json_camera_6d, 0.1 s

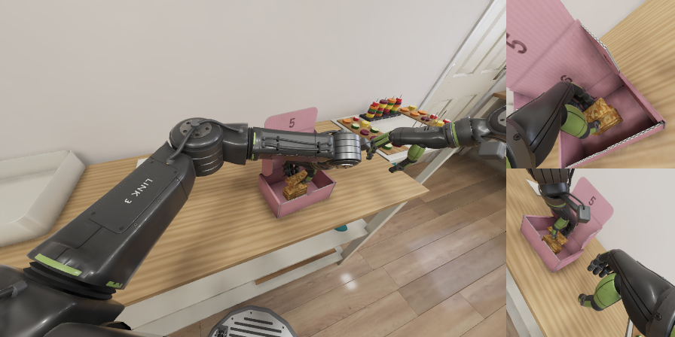R 378 -20 494, -15 62 77, -73 -60 34, 51, tips 15 14 124, 21 80 125, 4 80 125, -13 80 122, -28 83 109. L 158 26 568, -1 70 71, 41 66 -64, 32, tips 15 -25 124, 21 -71 126, 4 -71 124, -13 -67 122, -27 -67 109. Base. Head 8 43. Camera 498, 0 -73 -68
{"right": {"position": [0.378, -0.020, 0.494], "rotation": [-0.667, 0.508, -0.545, -0.728, -0.597, 0.336], "gripper": 0.051, "thumb": [0.015, 0.014, 0.124], "index": [0.021, 0.080, 0.125], "middle": [0.004, 0.080, 0.125], "ring": [-0.013, 0.080, 0.122], "little": [-0.028, 0.083, 0.109]}, "left": {"position": [0.158, 0.026, 0.568], "rotation": [0.914, -0.282, 0.293, 0.407, 0.656, -0.636], "gripper": 0.032, "thumb": [0.015, -0.025, 0.124], "index": [0.021, -0.071, 0.126], "middle": [0.004, -0.071, 0.124], "ring": [-0.013, -0.067, 0.122], "little": [-0.027, -0.067, 0.109]}, "base": [0.000, 0.000, 0.000], "head": [0.138, 0.750]}

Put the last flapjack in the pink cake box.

{"right": {"position": [0.378, -0.020, 0.494], "rotation": [-0.667, 0.508, -0.544, -0.729, -0.597, 0.336], "gripper": 0.052, "thumb": [0.015, 0.014, 0.124], "index": [0.021, 0.081, 0.125], "middle": [0.004, 0.080, 0.125], "ring": [-0.013, 0.081, 0.122], "little": [-0.028, 0.083, 0.109]}, "left": {"position": [0.158, 0.040, 0.582], "rotation": [0.913, -0.282, 0.293, 0.407, 0.628, -0.664], "gripper": 0.017, "thumb": [0.016, -0.033, 0.123], "index": [0.021, -0.063, 0.125], "middle": [0.004, -0.072, 0.124], "ring": [-0.013, -0.066, 0.122], "little": [-0.027, -0.067, 0.109]}, "base": [0.000, 0.000, 0.000], "head": [0.137, 0.750]}
